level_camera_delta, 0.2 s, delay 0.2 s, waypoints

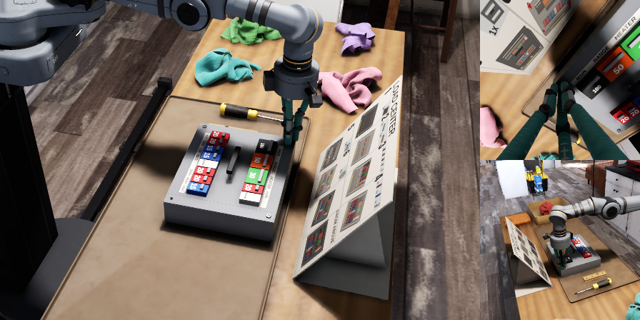R 146 915 1165, 1 100 0, -37 0 -93, 9. Base. Camera 1837, 2 65 76, 100 -3 0

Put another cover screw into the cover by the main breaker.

R500500500499476500510 B500500500
